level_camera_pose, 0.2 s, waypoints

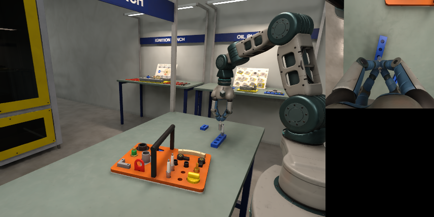R 286 283 900, 0 100 1, -43 -1 90, 5, tips 0 -11 157, 11 0 157, 0 13 157, -12 0 157. Base. Camera 413, 0 26 97, 100 -1 0
R571571475500600501457499590005t500500500i500500500m500500500r500500500 B500500500

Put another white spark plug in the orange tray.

R564569465500600500460500592000t500514492i478500486m500479487r522500486
